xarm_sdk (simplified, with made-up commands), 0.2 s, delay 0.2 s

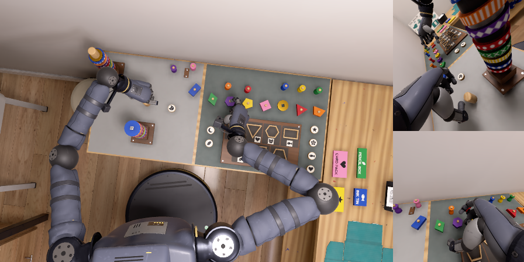R 500 -306 121, 33 37 -87, 73 -68 -1, 45, tips 15 6 122, 15 88 122, 7 44 74, -10 40 66, -21 39 59. L 570 10 93, -1 0 -100, 38 93 -1, 29, tips 16 -17 107, 16 -77 107, 6 -44 74, -10 -40 66, -21 -39 60. Base. Camera 333 -174 1458, 7 -1 -100, -9 -100 0
right.set_servo_cartesian([500.1, -306.1, 121.4, -179.6, -29.7, 47.0])
right.set_gripper_position(399)
right.move_thumb(15.1, 5.7, 121.7)
right.move_index(15.0, 88.0, 122.5)
right.move_middle(6.5, 43.5, 74.1)
right.move_ring(-10.0, 40.3, 65.9)
right.move_little(-21.1, 39.2, 59.3)
left.set_servo_cartesian([570.1, 10.2, 93.2, -179.6, -0.7, 157.9])
left.set_gripper_position(253)
left.move_thumb(16.2, -16.7, 107.1)
left.move_index(16.3, -76.9, 107.5)
left.move_middle(6.2, -43.6, 74.5)
left.move_ring(-10.0, -40.0, 66.0)
left.move_little(-21.4, -39.2, 59.6)
base.move(0.0, 0.0, 0.0)

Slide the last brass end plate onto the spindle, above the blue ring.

right.set_servo_cartesian([506.8, -398.5, 88.0, -179.7, -29.5, 34.5])
right.set_gripper_position(402)
right.move_thumb(14.8, 5.5, 122.1)
right.move_index(15.1, 87.8, 122.2)
right.move_middle(6.5, 43.5, 74.2)
right.move_ring(-10.0, 40.3, 66.0)
right.move_little(-20.7, 39.3, 59.3)
left.set_servo_cartesian([570.4, 9.9, 90.2, -180.1, 0.0, 156.8])
left.set_gripper_position(254)
left.move_thumb(16.5, -16.0, 106.4)
left.move_index(16.3, -77.1, 107.5)
left.move_middle(6.2, -43.6, 74.8)
left.move_ring(-10.0, -40.1, 65.8)
left.move_little(-21.1, -39.2, 59.7)
